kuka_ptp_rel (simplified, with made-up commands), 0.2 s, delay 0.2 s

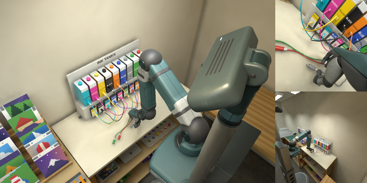R joints 10 55 133 -46 0, 458 -57 22, 1 0 -100, 98 -18 1, 14, tips 17 27 107, 17 67 108, 6 44 75. Torso joints 788. Base. Camera -110 531 1197, 46 -50 -74, -73 -68 1

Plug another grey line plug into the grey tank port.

PTP_REL {A1 0.10, A2 0.20, A3 0.10, A4 -0.26, A5 3.79}
GRIP(13.6)
